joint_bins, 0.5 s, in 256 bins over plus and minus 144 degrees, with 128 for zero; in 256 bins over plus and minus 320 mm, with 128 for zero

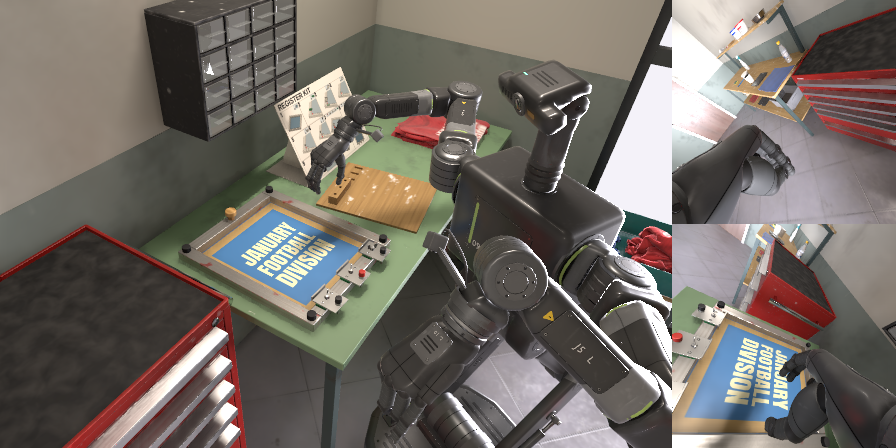R joints 88 137 -84 128 107 -55 -21, 193 -503 194, 1 -1 -100, 99 13 1, 60, tips 15 9 124, 24 84 125, 6 84 125, -10 40 66, -21 39 60. L joints 105 48 -62 98 75 -100 44, 501 247 402, 0 0 -100, -100 0 0, 0, tips 13 -49 121, 21 -45 123, 5 -50 125, -12 -51 122, -28 -88 110. Torso joints 284. Base. Camera 780 520 975, -41 -67 -61, -87 49 5

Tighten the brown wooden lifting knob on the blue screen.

128 129 128 129 128 128 128 160 128 128 128 128 128 128 128 128 128 128 128 128 128 128 128 128 128 128 128 128 128 128 2 128 128 128 128 128 128 128 128 128 128 128 128 128 128 128 128 128 128 128
